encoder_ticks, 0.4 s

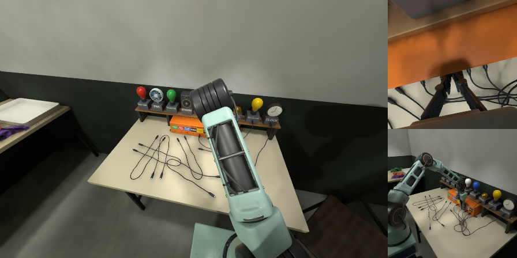R joints -35 53 -32 85 34 41 -8, 628 140 863, 17 0 -99, -1 -100 0, 10. Torso joints 371. Base. Camera -1 151 1512, 72 14 -68, 19 -98 0
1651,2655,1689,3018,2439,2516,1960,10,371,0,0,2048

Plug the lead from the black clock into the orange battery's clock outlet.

1651,2652,1689,3020,2437,2517,1960,26,371,0,0,2048
